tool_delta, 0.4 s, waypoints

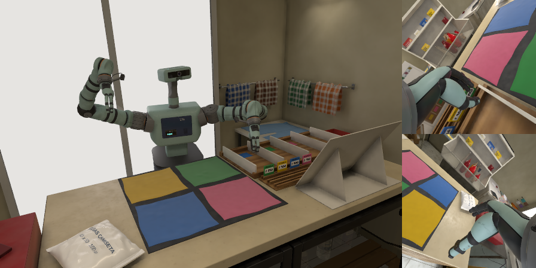R -409 241 1171, 0 100 0, 24 0 -97, 81, tips 13 -10 103, 18 89 104, 3 90 105. L 226 472 1191, -1 100 0, -8 0 100, 23, tips 13 -21 104, 17 -57 105, 4 -57 105. Base. Camera 589, -2 31 95, 100 5 0

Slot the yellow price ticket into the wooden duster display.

R500500500 L375463528500499459501t499500500i500500500m500500500 B500500500
